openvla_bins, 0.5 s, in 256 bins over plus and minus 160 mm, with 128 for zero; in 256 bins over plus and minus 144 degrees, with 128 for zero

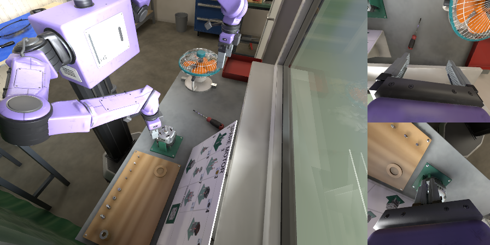R -129 51 812, -1 65 76, -43 -69 58, 8. L 179 -281 826, -1 65 76, 46 -67 58, 94. Base. Camera 755, 1 -65 -76

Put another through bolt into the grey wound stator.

128 131 132 128 128 128 0 128 128 128 128 128 128 255 128 128 128
